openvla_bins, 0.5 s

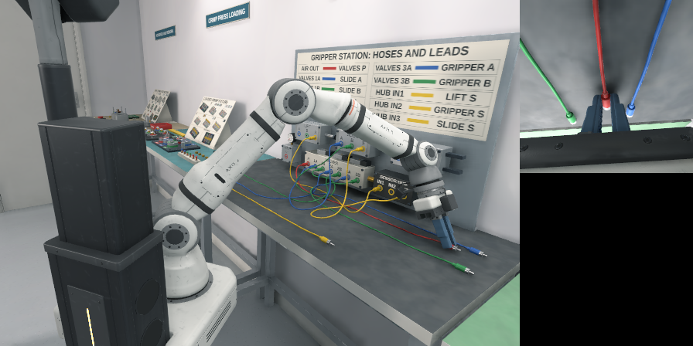R 468 172 784, 27 95 -13, 82 -15 56, 11. Base. Camera 408, 2 -95 -30

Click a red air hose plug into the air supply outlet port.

93 52 140 129 98 120 0 128 128 128
